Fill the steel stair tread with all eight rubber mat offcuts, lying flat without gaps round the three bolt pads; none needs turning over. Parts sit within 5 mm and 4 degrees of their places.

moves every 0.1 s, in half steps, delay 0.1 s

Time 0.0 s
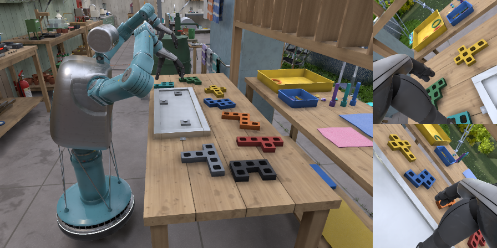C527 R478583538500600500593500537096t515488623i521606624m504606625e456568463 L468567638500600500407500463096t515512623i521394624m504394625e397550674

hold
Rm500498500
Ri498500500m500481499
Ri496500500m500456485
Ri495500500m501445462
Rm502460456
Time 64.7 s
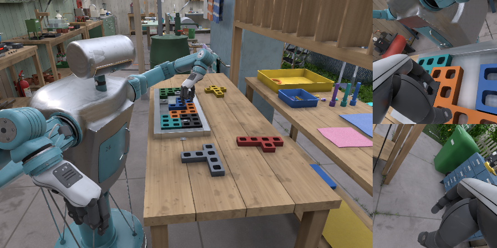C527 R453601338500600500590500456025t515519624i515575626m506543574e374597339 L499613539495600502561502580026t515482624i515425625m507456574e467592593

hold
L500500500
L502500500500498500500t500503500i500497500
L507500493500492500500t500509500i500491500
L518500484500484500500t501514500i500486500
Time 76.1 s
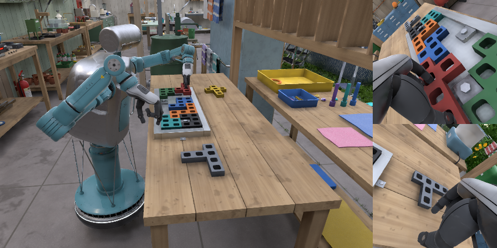C527 R466601454500600500597500475025t515519624i515575626m506543574e389597440 L496621612493600499487500599036t515489624i515419625m507456563e459593692

L500508500
L500508500
L500510500
L500512500
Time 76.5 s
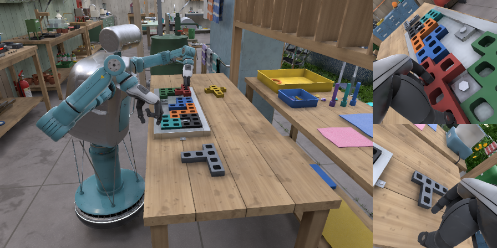C527 R466601454500600500597500475025t515519624i515575626m506543574e389597440 L496623612492600498487501599036t515489624i515419625m507456563e459595692

L500514500
L500516500t502483498m500499499
L500516500
L500516500
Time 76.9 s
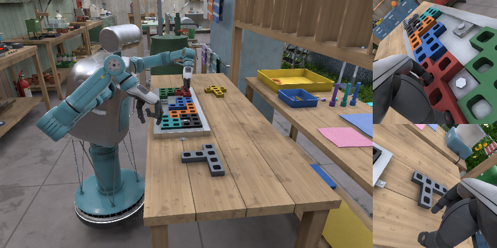C527 R466601454500600500597500475025t515519624i515575626m506543574e389597440 L496626612492600498487501599036t515489624i515419625m507455563e459596692

hold
L500502500
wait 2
L500500500t501490499i501509499
Lt500499500i500501500
Lt500500501i500500501
Lt500501500i500499500
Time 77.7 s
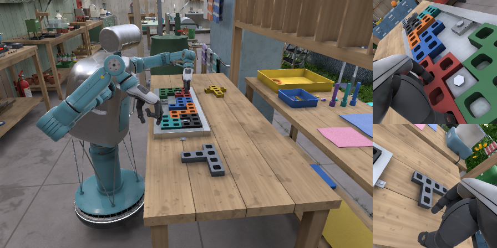C527 R466601454500600500597500475025t515519624i515575626m506543574e389597440 L496628612493600498487501599042t515492624i515416625m507455562e458597692

Lt500501500
Lt500501500i500499500
Lt500506500i500493500m500501504
Lt500505500m500502507
Lt500502500i500496500m500502508
Lm500500506
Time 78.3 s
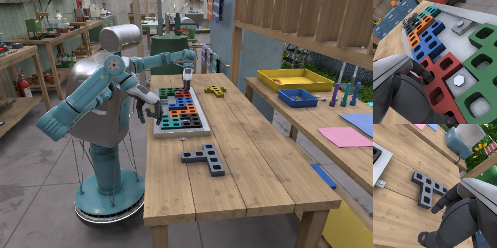C527 R466601454500600500597500475025t515519624i515575626m506543574e389597440 L496628612492600498487501599049t515498624i515410626m507456566e458597692

L500490500m499499505
L500472500
L504454501m500500502
L513442504
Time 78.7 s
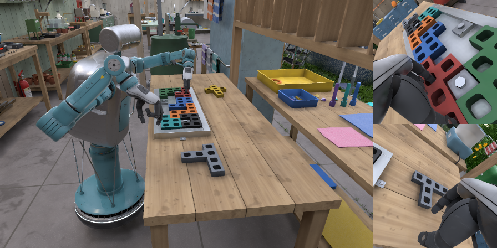C527 R466601454500600500597500475025t515519624i515575626m506543574e389597440 L496625612492600498487501599050t515497624i515409626m506456573e459596692

L533448508500498498500e516474484
L562466514e523480477
L587484521501496496500e530490470
L602496525501496496500e537494461
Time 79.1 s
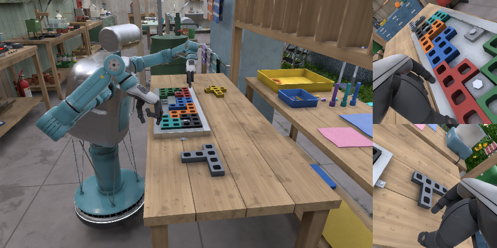C527 R466601454500600500597500475025t515519624i515575626m506543574e389597440 L506615614493600498486501599050t515497624i515409626m506457574e464591687

L606502529501496494500e535494459
L608510529501496494500
L606520527503496494500
L604530525503496494500
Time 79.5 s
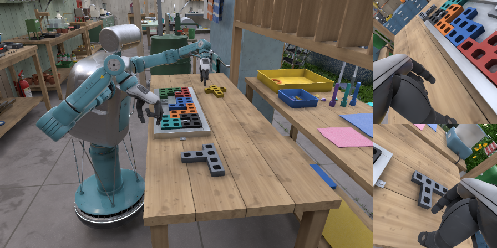C527 R466601454500600500597500475025t515519624i515575626m506543574e389597440 L526615619496600498484501599050t515497624i515409626m506457574e470590680

L585534521
L558534515501498496500
L531526508
L513512504
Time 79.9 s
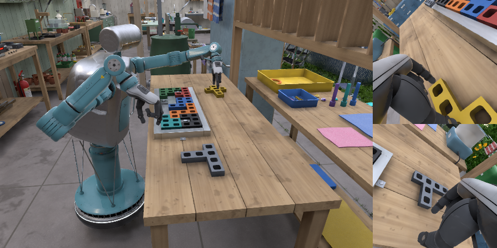C527 R466601454500600500597500475025t515519624i515575626m506543574e389597440 L543622624499600499482500598050t515497624i515409626m506457574e477591667

hold
hold
hold
hold
L502514500500498500500
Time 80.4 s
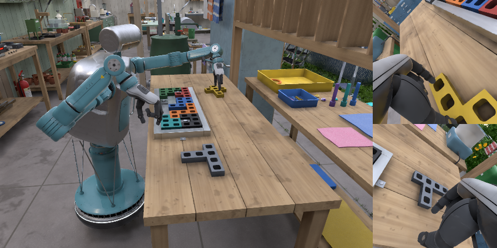C527 R466601454500600500597500475025t515519624i515575626m506543574e389597440 L545623624500600500482500598050t515497624i515409626m506457574e478591666

L502528500
L500534502
L500532502
L500526500
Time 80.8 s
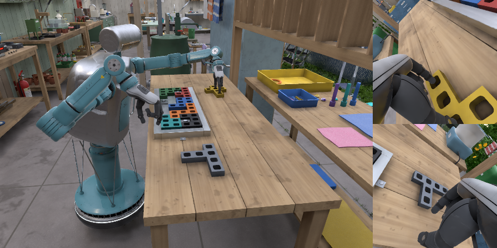C527 R466601454500600500597500475025t515519624i515575626m506543574e389597440 L545628624500600500481500598050t515497624i515409626m506457574e478594667

L500522500
L500512500
hold
hold
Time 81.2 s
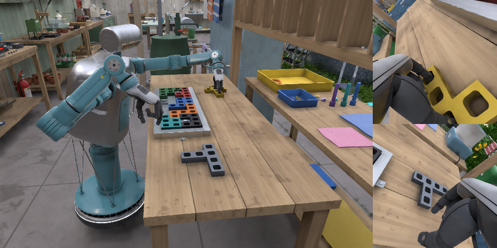C527 R466601454500600500597500475025t515519624i515575626m506543574e389597440 L545632625500600500481500598050t515497624i515409626m506457574e477596668

Lt500498500i500501500
Lt500495500i500503500
hold
Lt500496500i500503500
Lt500496500i500503500
Lt500496500i500503500
Lt500501500i500503500
Li500503500
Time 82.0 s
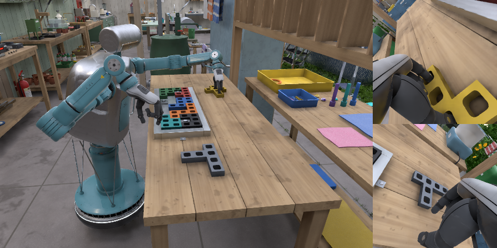C527 R466601454500600500597500475025t515519624i515575626m506543574e389597440 L545632624500600500481500598042t515493624i515415626m506457574e477596668

Lt500496500
Lt500488500i500510500m500500498
Lt501481499i501516499m500500497
Lt501481498i502517498m500500497
L500498500t501481498i502518498m500500497
L500482500m500500497
L500460498i501518498m500500497e500474498
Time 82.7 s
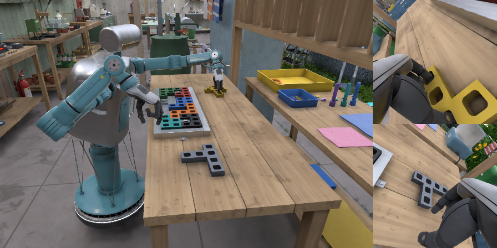C527 R466601454500600500597500475025t515519624i515575626m506543574e389597440 L545632625500600500481500598038t515489625i516416626m506457570e477596668

L493442495m500500497
L482436488
L460442471500502500500m500500497
L440452455
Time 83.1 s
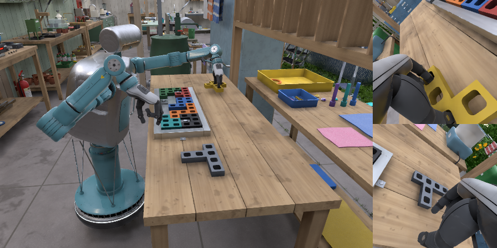C527 R466601454500600500597500475025t515519624i515575626m506543574e389597440 L544622623500600500481500598036t515488625i516417625m506456567e477591668

L423468445500502500500
L414480440500502500500m500499498e478496535
L411492437500504500500e481496529
L411496435e486498520
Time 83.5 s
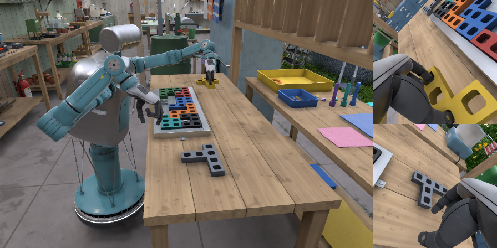C527 R466601454500600500597500475025t515519624i515575626m506543574e389597440 L528615612500600500482500598036t515488625i516418625m506456564e473590676

L413500436e492498513
L413498436500502502500e497496504
L411500437500504502500e501492496
L411498435
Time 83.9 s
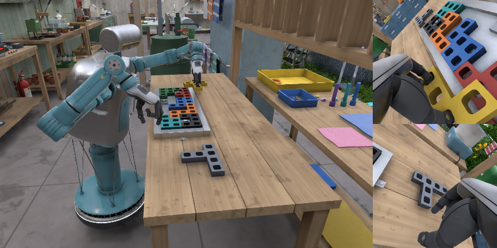C527 R466601454500600500597500475025t515519624i515575626m506543574e389597440 L507615597500600501484499599036t515488625i516418625m506455563e471589678

L413498436498504500500
L413500436
L418508440500502502500
L425516445500502502500
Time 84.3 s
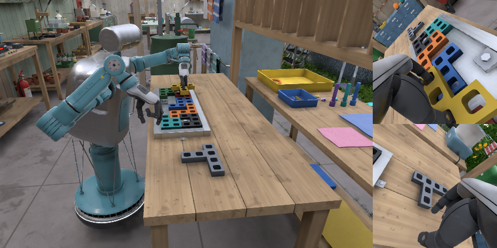C527 R466601454500600500597500475025t515519624i515575626m506543574e389597440 L491615585501600500486500599036t515488625i516418625m506455563e472587675

L442522459e513494476
L463524474500502500500e508498485
L482516488e505502491
Le502502498
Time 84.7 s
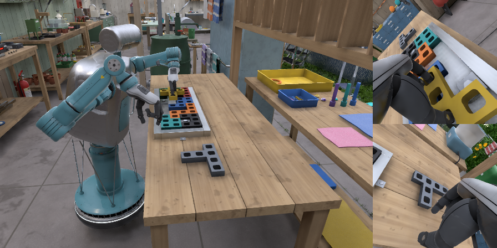C527 R466601454500600500597500475025t515519624i515575626m506543574e389597440 L478620576500600500488500599036t515488625i516418625m506455563e476586670

hold
hold
L502504500
L502510500502498502500
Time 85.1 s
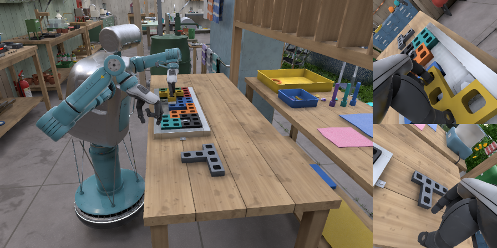C527 R466601454500600500597500475025t515519624i515575626m506543574e389597440 L478620575500600500488500599036t515488625i516419625m506455563e476586670

L502512502
L500512500
L500512500
L500512500
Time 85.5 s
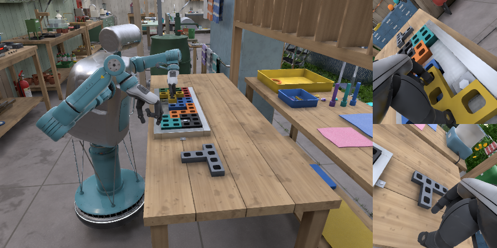C527 R466601454500600500597500475025t515519624i515575626m506543574e389597440 L478623575499600501487499599036t515488625i516419625m506455563e476588670

L500512500
L500516500t502483498
L500520500
L500516500
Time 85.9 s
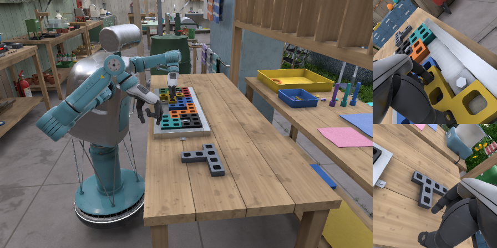C527 R466601454500600500597500475025t515519624i515575626m506543574e389597440 L478625575500600501487499599037t515489625i516418625m506455563e476589670

L500510500
hold
hold
hold
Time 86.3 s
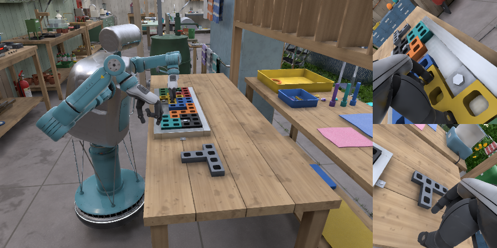C527 R466601454500600500597500475025t515519624i515575626m506543574e389597440 L478628575499600501487499599039t516490625i516417625m506455563e476591670

R512502497500502500500 L500500500t500490500i500509500
R525504491500504500500 Lt500499500i500501500
R548510482500508500500 Lt500501500i500499500
R567512473500512500500 Lt500501500i500499500
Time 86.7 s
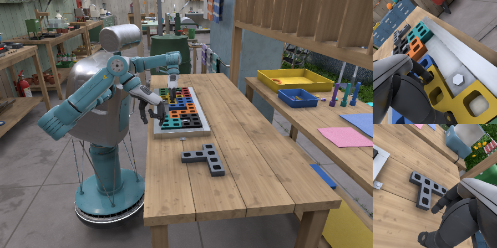C527 R470602453500600500596500473025t515519624i515575626m506543574e390596439 L478628575500600501487499599041t516491625i515415626m506455563e476591670

R581516470500514500500 Lt500502500i500499500
R585522471500514500500 Lt500502500i500498500
R587540471500516498500 Lt500505500i500494500m500501504
R587556473498518498500 L500498500i500495500m500500506
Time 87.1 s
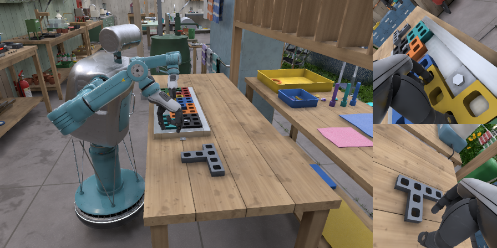C527 R487606447499600501593501464025t515519624i515575626m506543574e400591439 L478628575500600501487499599045t516494625i515413626m506456563e476591670

R588554475498520498500 L500482500i500498500m500500506
R588542479500522498500 L502462500m500500506
R583534484500524498500e572480513 L507446505m500501505
R575534490498524498500e567482518 L516442516
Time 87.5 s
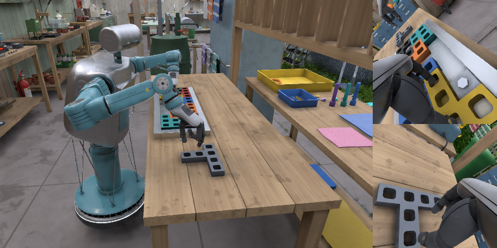C527 R508618442499600501585501448025t515519624i515575626m506543574e417587441 L478621576500600501487499599050t516497625i515409626m506456572e476587670

R558530495498520498500 L535452538500496500500t499500500m500500502
R536528499500514498500 L551468556500492500500
R516518500500508498500 L564480575500488500500e466500553
L567486584500484500500
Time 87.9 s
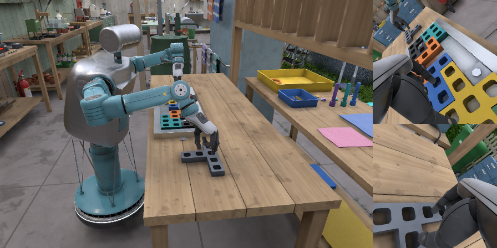C527 R516623441500600500579500439025t515519624i515575626m506543574e425586444 L488613587499600501482499598050t515498625i515409626m506457574e471586678

L564488591500480500500
L558488595500474500500
L551488600502470500500
L541488604502466498500
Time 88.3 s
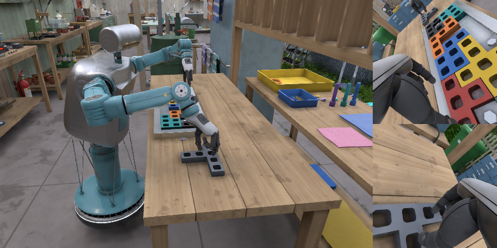C527 R517623441500600500579500439025t515519624i515575626m506543574e425586444 L500611605499600500467500594050t515498625i515409626m506456574e464587686

L531486605500460498500e440494550
L522486608500456500500
L510486610502454500500
L500486611502452500500
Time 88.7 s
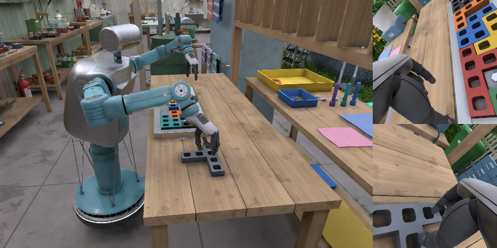C527 R516623441500600500579500439025t515519624i515575626m506543574e425586444 L506608631500600500437500578050t515498625i515409626m506456574e448587699

L489486608500448500500
L479486607500446500500
L469488605502446500500
L463488603502446500500
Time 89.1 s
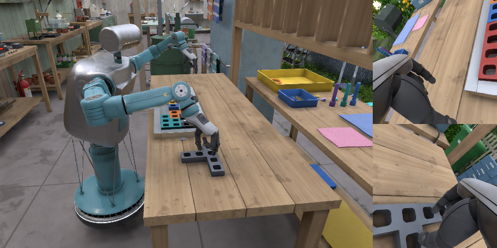C527 R516623441500600500579500439025t515519624i515575626m506543574e425586444 L503605651500600500415500552050t515498625i515409626m506456574e436589705

L454488601500444500500
L448488597500444500500
L445488590500448500500
L446490581500454502500
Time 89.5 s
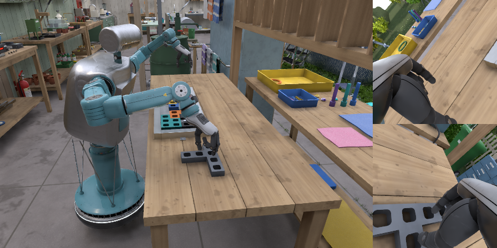C527 R516623441500600500579500439025t515519624i515575626m506543574e425586444 L492602672500600499401500513050t515498625i515409626m506456574e418591710

L457494560502466502500e460514503
L472496536502478502500
L488498516500490500500
L497500504500496500500
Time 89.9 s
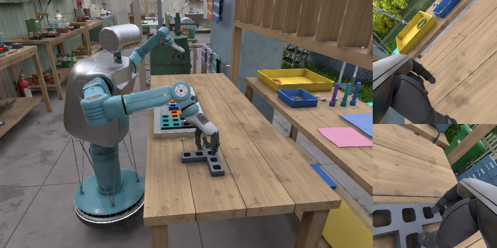C527 R516623441500600500579500439025t515519624i515575626m506543574e425586444 L484601683500600500400500491050t515498625i515409626m506456574e408594710

hold
hold
hold
hold
R500514500
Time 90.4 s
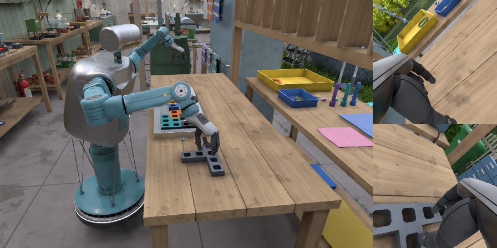C527 R516623441500600500579500439025t515519624i515575626m506543574e425586444 L484601684500600500401500490050t515498625i515409626m506456574e407594710

R500530498
R500534498500500502500
R500530500
R500526500
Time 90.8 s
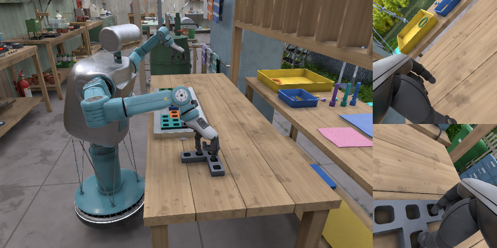C527 R516628441500600500579500439025t515519624i515575626m506543574e425587443 L484601684500600500401500490050t515498625i515409626m506456574e408594710

R500522498
R500514500
hold
hold
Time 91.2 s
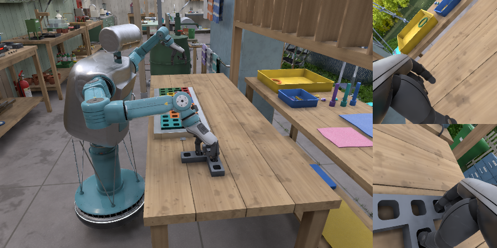C527 R517632441500600500579500439025t515519624i515575626m506543574e425589443 L484601684500600500401500490050t515498625i515409626m506456574e408594710

Ri500500499
Rt500502500i500495499
Rt500505500i500494500
Ri500496500
Rt500504500i500496500
Rt500499500i500498500
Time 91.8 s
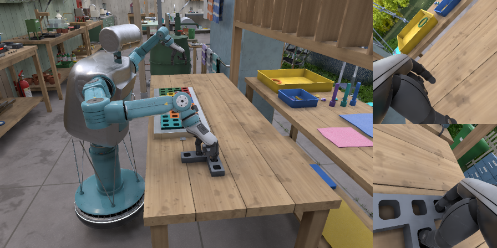C527 R516632441500600500579500439019t515522624i515570625m506543574e425589443 L484601684500600500401500490050t515498625i515409626m506456574e408594710

Rt501505499i501493499m500500499
Rt501509499i501490498m500500497
hold
R500496500t500509499i501490498m500500497
R500480500t500509498m500500497
R500460500m500500497
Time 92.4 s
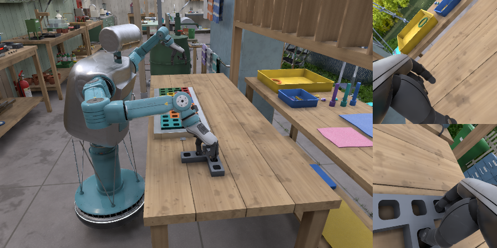C527 R516631441499600500579501439017t515524625i516568625m506544570e425588443 L484601684500600500401500490050t515498625i515409626m506456574e408594710

R499444506500494498500t500512497i501488497m500500497
R494436515500488500500t501514496i501486496m500500497
R488440532500474500500t501516496i502484495m500500497
R482452549500460500500t502517496i503482495m500500497
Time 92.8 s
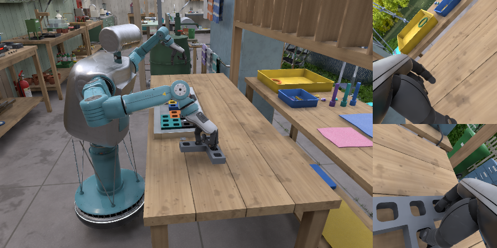C527 R516620443500600500583500444016t515524624i515568625m506544566e425586443 L484601684500600500401500490050t515498625i515409626m506456574e408594710

R475468560500448500500t502519495i503480494
R474480568500442500500t502520494m500501498
R475490570500442500500e475500491
R473496570502442500500i503480494m500501499e479500495
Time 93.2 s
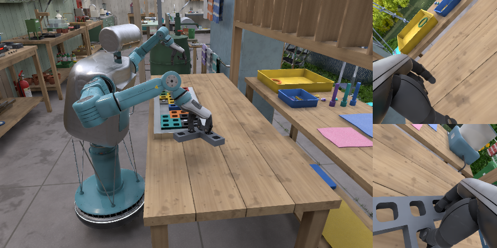C527 R511615456500600499598500480016t515525624i515567625m506544563e420586442 L484601684500600500401500490050t515498625i515409626m506456574e408594710

R473498570502440502500e485502496
R473500570502440502500
R473500570502440500500
R473500570502440500500
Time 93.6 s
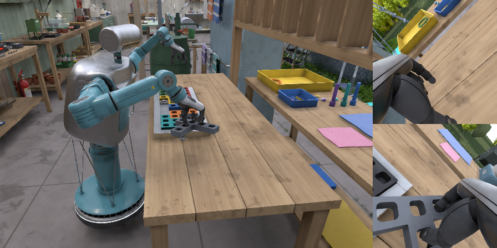C527 R505614471500600500597500523016t515525624i516568625m506545563e417586441 L484601684500600500401500490050t515498625i515409626m506456574e408594710

R475498570500442502500
R475500572500442502500
R473500570500440500500
R473498570502440500500
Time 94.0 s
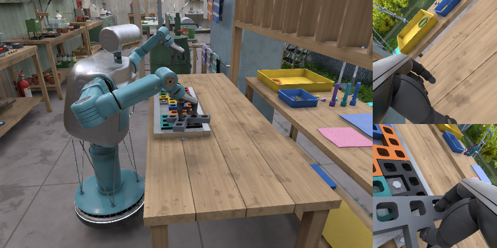C527 R499614486500600500578500562016t515525624i516568625m506545563e419587442 L484601684500600500401500490050t515498625i515409626m506456574e408594710

R473498570502440502500e532488510
R475498570500442500500
R474498568500442500500
R473500570500440502500
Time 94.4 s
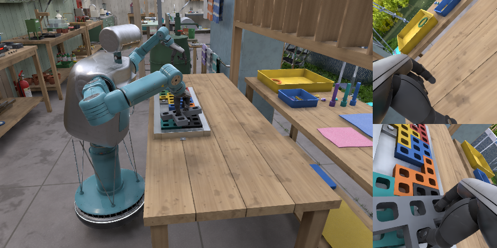C527 R493614501500600500544500590016t515525624i516568625m506545563e425585444 L484601684500600500401500490050t515498625i515409626m506456574e408594710

R473500570500440502500
R475498570500442500500
R475498570500442500500e554488531
R473498570500442500500e557488537
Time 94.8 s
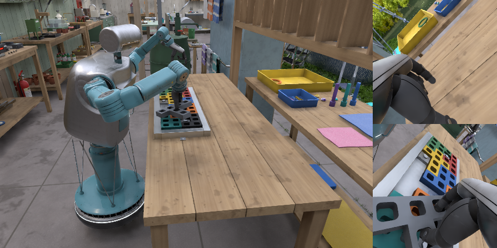C527 R487614516500600500501500600016t515525624i516568625m506545563e435584448 L484601684500600500401500490050t515498625i515409626m506456574e408594710

R473498570500442500500e558490541
R473500570502440502500e560496547
R475500570500440502500e563498555
R474500568500442500500e560494559
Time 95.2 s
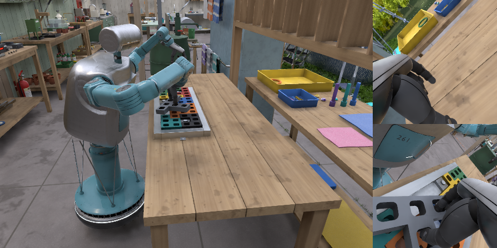C527 R482614531500600500458500591016t515525624i516568625m506545563e448582457 L484601684500600500401500490050t515498625i515409626m506456574e408594710

R474506566500444500500e556498561
R476514562500450500500e550502560
R482522547500462500500e536510546
R489524528500476500500e522510529
